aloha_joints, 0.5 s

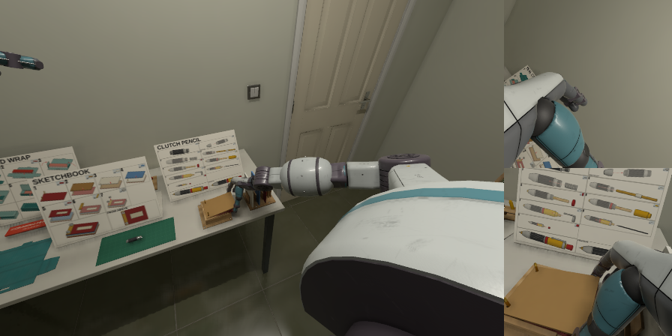R joints 32 69 -52 101 39 -32 76, 631 -412 58, 14 40 -90, 94 -35 -1, 69, tips 22 -5 154, 22 113 155, 9 55 79. L joints 63 13 -18 118 26 -89 98, 717 18 691, 47 -83 -30, -86 -51 4, 119, tips 21 14 152, 30 -130 154, 6 -130 154. Torso joints 568. Base. Head -42 38. Camera 91 -58 760, 58 -52 -62, -67 -74 0
[1.091, 0.235, -0.317, 2.062, 0.453, -1.553, 1.718, 1.00, 0.021, 0.014, 0.152, 0.030, -0.130, 0.154, 0.006, -0.130, 0.154, 0.559, 1.205, -0.905, 1.765, 0.682, -0.553, 1.326, 0.58, 0.022, -0.005, 0.154, 0.022, 0.113, 0.155, 0.009, 0.055, 0.079, 0.568, 0.000, 0.000, 0.000, -0.734, 0.671]

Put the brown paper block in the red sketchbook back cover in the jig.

[1.093, 0.234, -0.318, 2.061, 0.452, -1.552, 1.717, 1.00, 0.021, 0.013, 0.152, 0.030, -0.130, 0.154, 0.006, -0.130, 0.154, 0.573, 1.174, -0.916, 1.755, 0.630, -0.638, 1.306, 0.45, 0.023, 0.025, 0.156, 0.024, 0.083, 0.154, 0.009, 0.055, 0.079, 0.568, 0.000, 0.000, 0.000, -0.734, 0.671]
